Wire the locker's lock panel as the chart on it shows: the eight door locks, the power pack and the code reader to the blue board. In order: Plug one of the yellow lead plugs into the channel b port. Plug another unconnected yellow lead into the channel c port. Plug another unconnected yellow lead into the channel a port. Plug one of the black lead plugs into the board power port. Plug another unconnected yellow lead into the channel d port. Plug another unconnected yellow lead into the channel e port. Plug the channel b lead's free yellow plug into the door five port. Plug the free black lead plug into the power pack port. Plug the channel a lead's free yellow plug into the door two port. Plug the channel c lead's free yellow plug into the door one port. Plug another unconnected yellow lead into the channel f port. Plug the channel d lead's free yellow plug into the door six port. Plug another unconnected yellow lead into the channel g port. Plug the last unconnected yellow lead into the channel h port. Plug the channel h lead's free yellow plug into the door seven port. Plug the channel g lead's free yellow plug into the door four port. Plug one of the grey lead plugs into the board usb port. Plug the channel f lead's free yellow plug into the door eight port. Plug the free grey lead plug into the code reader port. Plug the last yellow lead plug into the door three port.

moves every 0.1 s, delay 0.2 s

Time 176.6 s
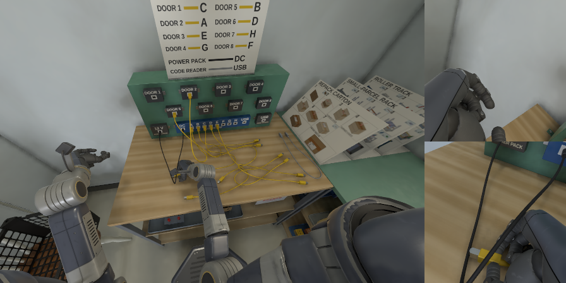C549 R454662336455589489471497596001t518534607i518557608m507543570r490540562l479540556e502621241 L390607332518552583597503477014t517474607i517432608m507456574r490460566l479461559e430634229 E491548

R520494498499501500500m500500497r500500497l500500498
R527494494497503502500
R530494487493506504500t502523485i505478484m500500497r500501497l500501498
R530493476488510507500
R527492467484514510500
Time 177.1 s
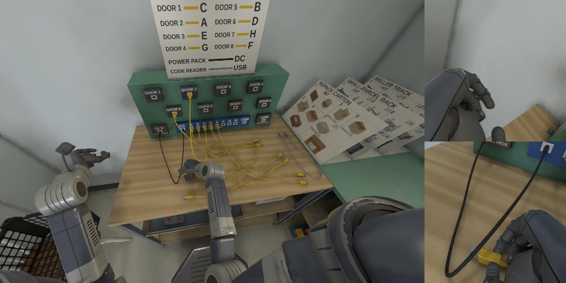C549 R465658333452587487477501597001t518534607i518557609m507543566r490541558l479540553e506623238 L390606332518552583597503477014t517474607i517432608m507456574r490460566l479461559e430634229 E491548

R524487463482516512500m500501498r499501499l500501498
R521480463481516512500
R520472469483513509500
R519463477487510507500m500501499r500501499
R519455486491507505500
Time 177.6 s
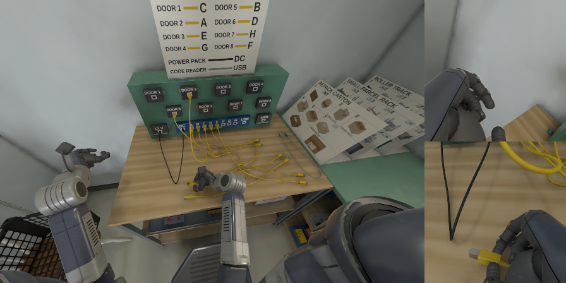C549 R477648315431570480501529596002t517534607i519557609m507544563r490542556l478542551e503617224 L390606332518552583597503477014t517474607i517432608m507456574r490460566l479461559e430634229 E491548

R518450492493505504500
R513451496493505504500e482495526
R506454500492506505500e477490531
R494459506490508507500
R483465513488510508500
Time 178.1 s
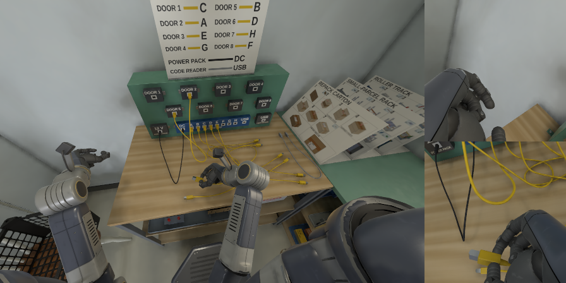C549 R484622311423560479510543590002t517534607i519557609m507545563r490543556l478542551e494613233 L390606332518552583597503477014t517474607i517432608m507456574r490460566l479461559e430634229 E491548

R472470519486512509500
R464474523485513510500
R460477524485514510500e483476514
R460477524485514510500e491486515
R460477524485514510500e494491517
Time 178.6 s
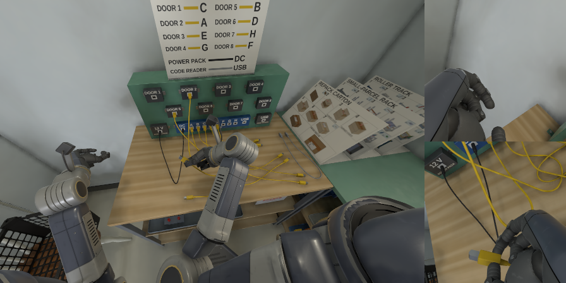C549 R464605323409539487520570569002t517534607i519557609m507545563r490543556l478542551e481599244 L390607332518552583597503478014t517474607i517432608m507456574r490460566l479461559e430634229 E491548

R460478524484514510500e494490517
R464481524485514510500e492484515
R478488515491510507500e493486506
R493495504
hold
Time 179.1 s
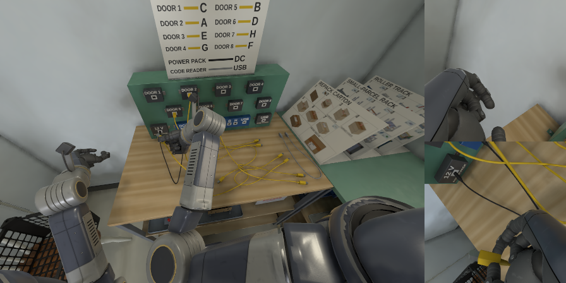C549 R447595335403524499521586546002t517534607i519557609m507545563r490543556l478542551e477592252 L390607331518553583597503478014t517474607i517432608m507456574r490460566l479461559e430634229 E491548

hold
hold
hold
R501500499
Rt505523485
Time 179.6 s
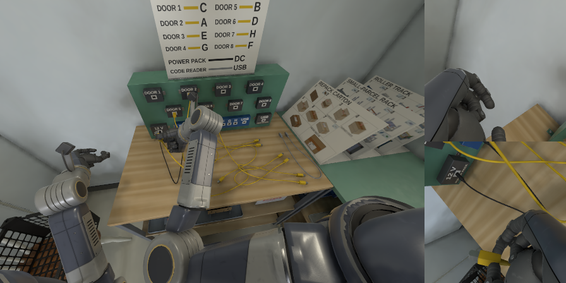C549 R447595335403523500521586546002t517534607i519557609m507545563r490543556l478542551e477591252 L390606332518552583597503477014t517474607i517432608m507456574r490460566l479461559e430634229 E491548

hold
R502501497
R504505492e507514497
R506511484e512523490
R509519476e514524479
R512526470e517524469
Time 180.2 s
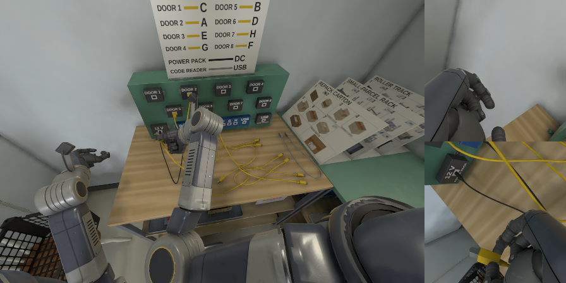C549 R448598332403523500521586546002t519534607i519557609m507545563r490543556l478542551e480597249 L390607331518552583597503477014t517474607i517432608m507456574r490460566l479461559e430634229 E491548

R516533466e523527464
R519539467
R522542471
R523541476
R522537481
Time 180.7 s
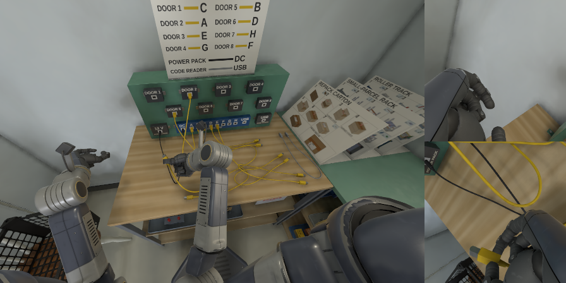C549 R455615317403523500521586546002t519534607i519557609m507545563r490543556l478542551e494612229 L390606332518552583597503477014t517474607i517432608m507456574r490460566l479461559e430634229 E491548

R518530486
R513521490
R508512494
hold
hold
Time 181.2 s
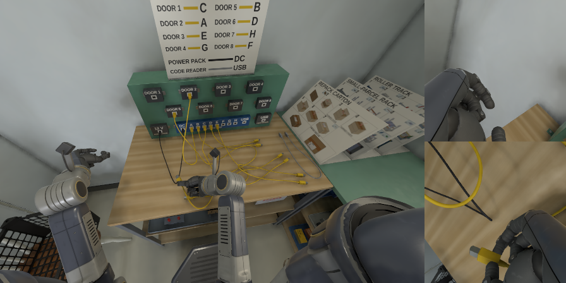C549 R464631308403523500520586546002t519534607i519557609m507545563r490543556l478542551e505616219 L390606332518552583597503477014t517474607i517432608m507456574r490460566l479461559e430634229 E491548

R501500499
hold
hold
Re508506502
Re522516505
Re531522508
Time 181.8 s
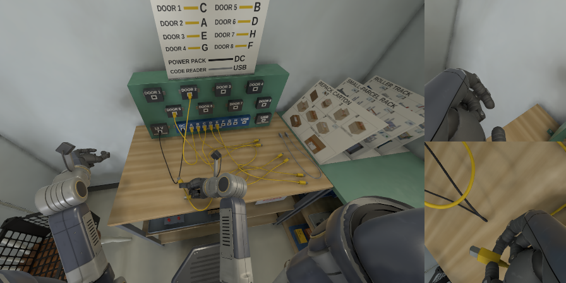C549 R464632308403523500521586546002t519534607i519557609m507545563r490543556l478542551e506617219 L390607332518552583597503477014t517474607i517432608m507456574r490460566l479461559e430634229 E491548

Re534522510
Re535520512
Re535517514
Re534515516
Re533513517
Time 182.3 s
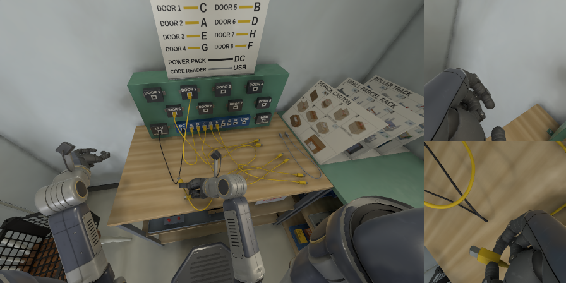C549 R464632308403523500521586546002t519534607i519557609m507545563r490543556l478542551e525628225 L390606332518552583597503477014t517474607i517432608m507456574r490460566l479461559e430634229 E491548

Re531510517
Re521506512
R501499499
hold
hold
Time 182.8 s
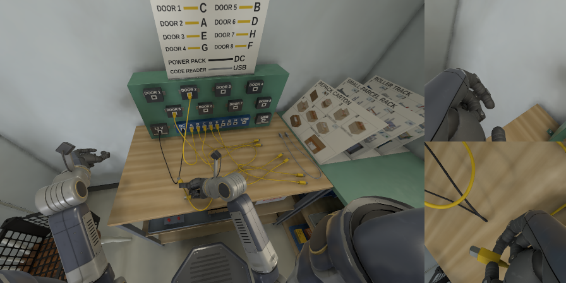C549 R464632308403523500521586546002t519534607i519557609m507545563r490543556l478542551e537633231 L390606332518552583597503477014t517474607i517432608m507456574r490460566l479461559e430634229 E491548

hold
R505495500
R509488502
R515479505
R520475506
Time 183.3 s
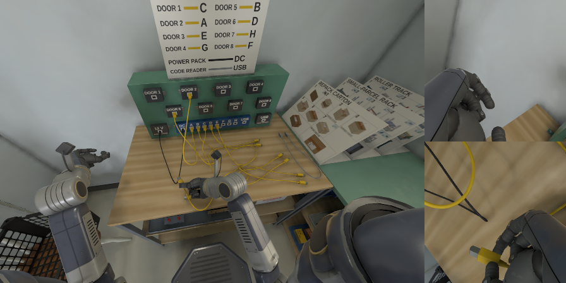C549 R466630308403523500521586546002t519534607i519557609m507545563r490543556l478542551e539633234 L390607332518552583597503477014t517474607i517432608m507456574r490460566l479461559e430634229 E491548

R523471508e559498563
R522465511499500500500e553489568
R512462515499501501500e536481567
R499465519498501502500e520477564
R484470523497502503500e505474562
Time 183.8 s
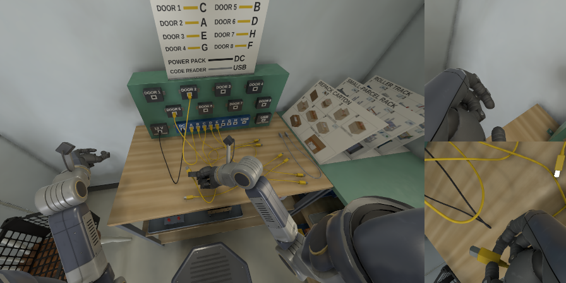C549 R476612315403523501521587545002t519534607i519557609m507545563r490543556l478542551e563630266 L389606332518552583597503477014t517474607i517432608m507456574r490460566l479461559e430634229 E491548

R470474527497503503500e491473558
R463478530496504503500e481472551
R461480532495505504500t502523485e476473542
R464482534494506505500e475476534
R467484537493508506500e474478527
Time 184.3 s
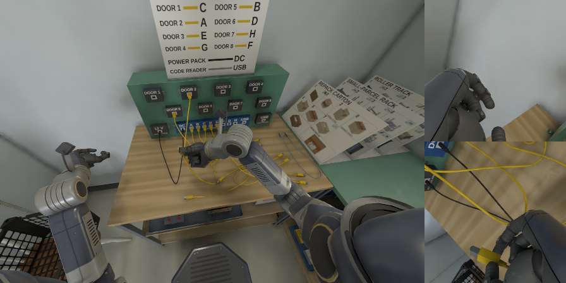C549 R460598330402519505519591536002t519534607i519557609m507545563r490543556l478542551e558615297 L390607331518553583597503478014t517474607i517432608m507456574r490460566l479461559e430634229 E491548

R469487541491509506500e474480521
R471489544490509507500e474480517
R473490545490510507500e474480515
R474491546490511507500e473479514
R475493545490510506500e472477512
